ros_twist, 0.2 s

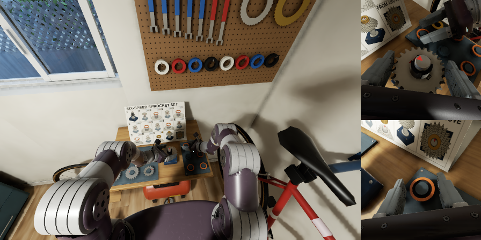R 562 -137 30, 59 57 -58, 70 -72 1, 57. L 483 -11 99, 46 -68 -57, -83 -56 0, 91. Base. Camera 23 -13 849, 69 -10 -71, -15 -99 0

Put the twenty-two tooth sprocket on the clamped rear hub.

right_twist: {linear: {x: -0.001, y: -0.002, z: 0.000}, angular: {x: 0.00, y: 0.00, z: 0.04}}
right_gripper: {position: 0.037}
left_twist: {linear: {x: -0.002, y: 0.003, z: 0.012}, angular: {x: 0.00, y: 0.00, z: 0.00}}
left_gripper: {position: 0.094}
cmd_vel: {linear: {x: 0.000, y: 0.000}, angular: {z: 0.00}}
